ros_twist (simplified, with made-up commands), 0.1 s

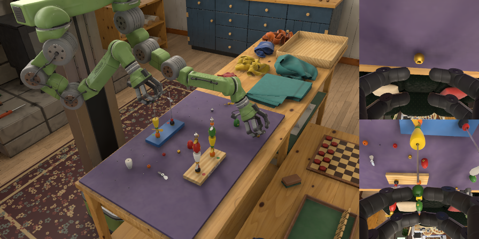R 423 -45 1030, 63 4 -78, -7 100 0, 10, tips 19 -15 131, 18 12 130, -18 7 130, -18 -7 130. L 798 207 845, 63 5 -78, -9 100 0, 22, tips 19 19 131, 18 -19 131, -18 -19 131, -18 20 131. Base. Camera 1180 -847 1679, -52 64 -57, 81 59 -7

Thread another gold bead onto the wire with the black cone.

right_twist: {linear: {x: 0.005, y: -0.001, z: -0.044}, angular: {x: 0.00, y: 0.00, z: 0.00}}
right_gripper: {position: 0.007}
right_thumb: {thumb_x: 0.000, thumb_y: 0.000, thumb_z: 0.000}
right_index: {index_x: 0.000, index_y: 0.000, index_z: 0.000}
right_middle: {middle_x: 0.000, middle_y: 0.000, middle_z: 0.000}
right_ring: {ring_x: 0.000, ring_y: 0.000, ring_z: 0.000}
left_twist: {linear: {x: 0.003, y: -0.005, z: -0.064}, angular: {x: 0.00, y: 0.00, z: 0.00}}
left_gripper: {position: 0.013}
left_thumb: {thumb_x: 0.000, thumb_y: -0.030, thumb_z: 0.000}
left_index: {index_x: 0.000, index_y: 0.026, index_z: 0.000}
left_middle: {middle_x: 0.000, middle_y: 0.026, middle_z: 0.000}
left_ring: {ring_x: 0.000, ring_y: -0.026, ring_z: 0.000}
cmd_vel: {linear: {x: 0.000, y: 0.000}, angular: {z: 0.00}}
